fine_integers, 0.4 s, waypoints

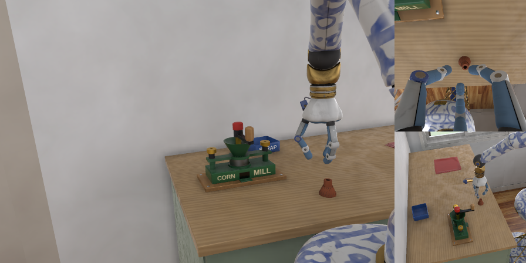R 452 -72 107, 0 1 -100, -54 -84 -1, 39, tips 0 -27 147, 23 13 147, -24 14 147. Base. Camera -213 364 369, 96 -17 -23, -19 -98 -8
45211,-7176,10676,-30074,8847,-38,3853,0,-2744,14667,2343,1337,14655,-2361,1384,14666,0,0,0

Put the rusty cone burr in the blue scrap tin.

43813,-8430,6904,-30574,7093,-59,3850,0,-2607,14671,2251,1297,14657,-2270,1283,14666,2,3,1
